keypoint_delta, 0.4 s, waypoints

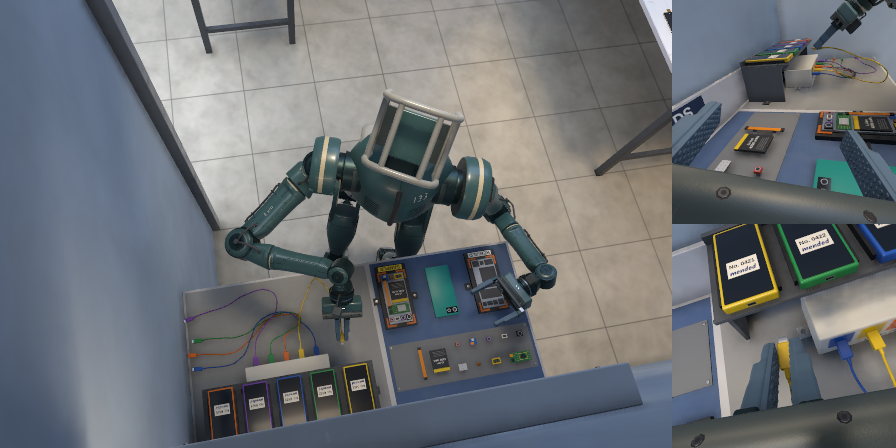R 92 1510 187, 5 67 -74, -100 0 -7, 11. L 523 1515 276, -90 7 -44, -39 35 85, 110. Base. Camera 2515, 5 94 33, 100 -5 0

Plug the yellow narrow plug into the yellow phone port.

R518519462508498503532498501 L500500500 B500500500
